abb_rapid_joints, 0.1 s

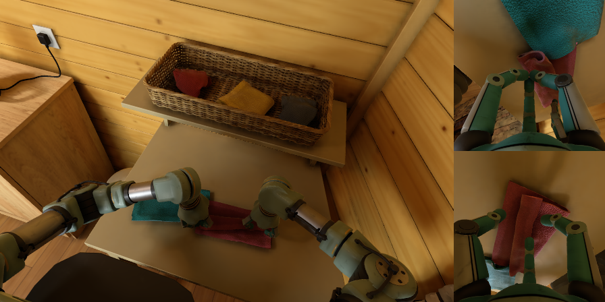R joints 74 45 -94 101 98 -89 -90, 499 -237 50, 8 0 -100, -99 7 -8, 58, tips 0 -50 147, 26 15 147, -27 16 147. L joints 49 7 -62 102 97 -131 -42, 436 -50 69, 7 -16 -98, 96 26 3, 2, tips 0 9 145, 9 -5 144, -7 -5 144. Torso joints 349. Base. Camera 118 -174 874, 60 13 -79, 29 -95 7
T_ROB_R: MoveAbsJ [74.4,44.6,-94.2,101.3,97.9,-89.2,-90.1], vmax, fine, tool0;
T_ROB_R: g_MoveTo 58.0;
T_ROB_R: Set_thumb [0.0,-50.3,146.5];
T_ROB_R: Set_index [26.0,14.8,146.5];
T_ROB_R: Set_middle [-26.7,15.5,146.6];
T_ROB_L: MoveAbsJ [49.5,7.3,-61.9,102.0,96.8,-131.0,-42.3], vmax, fine, tool0;
T_ROB_L: g_MoveTo 2.2;
T_ROB_L: Set_thumb [0.0,8.9,144.6];
T_ROB_L: Set_index [8.5,-4.7,143.9];
T_ROB_L: Set_middle [-7.4,-4.5,144.1];
Set_torso [348.6];
Set_base [0.0,0.0,0.0];

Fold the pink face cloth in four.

T_ROB_R: MoveAbsJ [75.5,44.4,-94.8,97.9,101.1,-89.9,-82.0], vmax, fine, tool0;
T_ROB_R: g_MoveTo 37.0;
T_ROB_R: Set_thumb [0.0,-38.4,146.5];
T_ROB_R: Set_index [16.0,8.8,146.5];
T_ROB_R: Set_middle [-16.7,9.5,146.6];
T_ROB_L: MoveAbsJ [52.1,5.5,-64.9,97.7,98.5,-131.7,-31.8], vmax, fine, tool0;
T_ROB_L: g_MoveTo 7.6;
T_ROB_L: Set_thumb [0.0,13.2,146.5];
T_ROB_L: Set_index [11.5,-6.9,146.8];
T_ROB_L: Set_middle [-11.4,-6.7,147.0];
Set_base [0.2,0.0,0.0];
